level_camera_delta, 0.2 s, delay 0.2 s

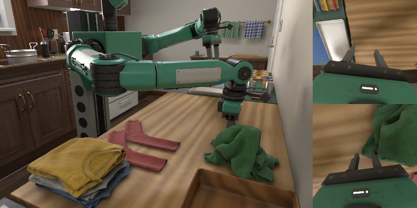R 240 320 642, 0 100 1, -44 1 -90, 37. L 286 132 1091, 15 99 -7, -65 4 -76, 61. Base. Camera 352, 0 32 95, 100 1 0

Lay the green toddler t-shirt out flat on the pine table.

R500518497500500500500 L500500500 B500500500
